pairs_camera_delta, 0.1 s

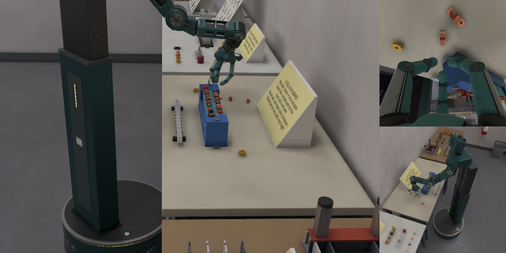R 124 -203 2157, -29 93 22, 17 27 -95, 24, tips 0 -21 152, 17 10 152, -18 10 152. Base. Camera 856, 3 -90 -44

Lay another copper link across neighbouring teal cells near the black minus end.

position x=+0 y=+5 z=+2 grip=+1 thumb thumb_x=+0 thumb_y=+0 thumb_z=+0 index index_x=+0 index_y=+0 index_z=+0 middle middle_x=+0 middle_y=+0 middle_z=+0 | base forward=+0 left=+0 turn_left=+0.0
